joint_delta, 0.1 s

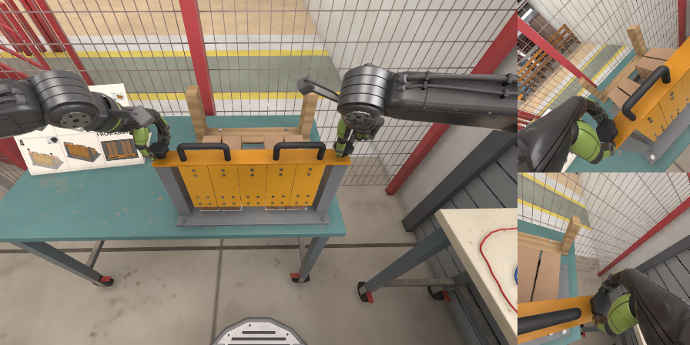R joints 105 42 -104 113 62 -92 106, 504 -205 306, 1 -1 -100, 82 -58 1, 38, tips 14 21 124, 24 73 125, 6 74 126, -10 40 59, -21 40 54. L joints 119 61 -122 116 71 -51 50, 495 244 304, 1 0 -100, -98 22 -1, 38, tips 16 -21 124, 23 -74 125, 6 -75 125, -10 -40 59, -21 -39 54. Torso joints 460. Base. Head 0 50. Camera 101 1 685, 64 0 -77, 0 -100 0

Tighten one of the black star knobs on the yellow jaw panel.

R502435495436563405656485t502519496i499491498m500489497r500501498l500501498 L486521512446670569177485t500481496i499509498m500510498r500499498l500500500 B500500500
